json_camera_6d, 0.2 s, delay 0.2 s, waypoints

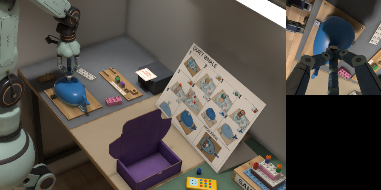R -292 -96 1824, -7 78 62, 82 -31 48, 0, tips 0 -7 147, 7 4 147, -6 3 147. Base. Camera 1204, 6 -78 -62
{"arm": {"position": [-0.292, -0.096, 1.824], "rotation": [-0.571, -0.541, 0.618, 0.818, -0.312, 0.483], "gripper": 0.000, "thumb": [0.000, -0.007, 0.147], "index": [0.007, 0.004, 0.147], "middle": [-0.006, 0.003, 0.147]}, "base": [0.000, 0.000, 0.000]}

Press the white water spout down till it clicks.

{"arm": {"position": [-0.294, -0.086, 1.831], "rotation": [-0.578, -0.536, 0.615, 0.813, -0.318, 0.487], "gripper": 0.021, "thumb": [0.000, 0.019, 0.129], "index": [-0.023, -0.013, 0.120], "middle": [0.024, -0.015, 0.120]}, "base": [0.000, 0.000, 0.000]}
